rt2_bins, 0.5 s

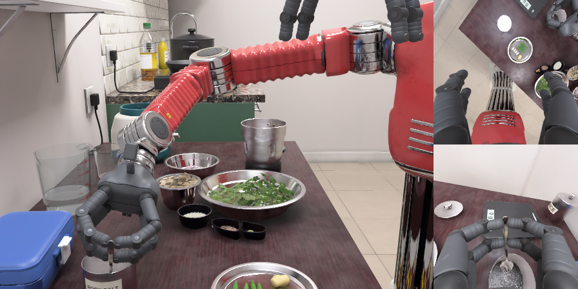R 734 -234 110, 67 57 -47, 72 -67 21, 4, tips 18 -10 130, 18 10 131, -18 9 130, -18 -9 131. L 509 -33 399, 0 0 -100, 0 -100 0, 126, tips 18 74 147, 18 -74 147, -18 -74 147, -18 74 147. Camera 987 246 406, -66 -70 -26, -72 69 -1

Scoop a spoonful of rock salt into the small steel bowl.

0 126 122 117 104 143 131 255 128 128 129 128 128 128 128 128 128 128 128 128 128 128 128 128 128 128 0 128 128 128 128 128 128 128 128 128 128 128 128
